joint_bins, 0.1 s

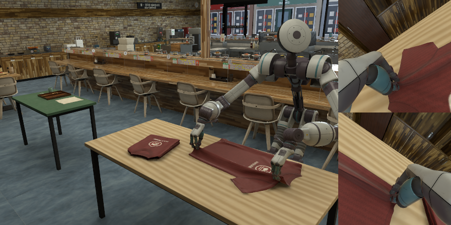R joints 60 37 -32 87 31 -65 27, 849 -312 59, 3 0 -100, 100 -1 3, 0, tips 22 47 153, 31 64 155, 7 63 154. L joints 68 39 -44 85 33 -62 33, 869 285 60, 3 0 -100, -100 -1 -3, 0, tips 21 -45 154, 30 -64 155, 7 -63 154. Torso joints 450. Base. Camera 2275 883 909, -66 -68 -30, -71 71 -4

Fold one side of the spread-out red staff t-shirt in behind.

127 130 130 135 128 124 131 0 128 128 128 128 128 128 128 128 128 127 131 130 135 129 124 129 0 128 128 128 128 128 128 128 128 128 128 128 128 128
